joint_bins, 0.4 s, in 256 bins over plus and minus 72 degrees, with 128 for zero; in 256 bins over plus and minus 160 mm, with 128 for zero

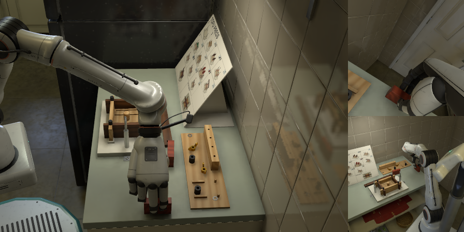R joints 35 23 90 -63 74 75, 491 -468 55, -1 -2 -100, -37 -93 2, 22, tips 22 45 177, 33 89 178, 9 89 178, -14 57 94, -30 56 84. Torso joints 404. Base. Camera 204 -1141 950, 34 70 -62, 91 -41 3

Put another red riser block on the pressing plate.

128 128 128 128 128 128 8 128 133 127 128 125 128 128 125 127 128 128 127 128 128 128 128 128 128 128
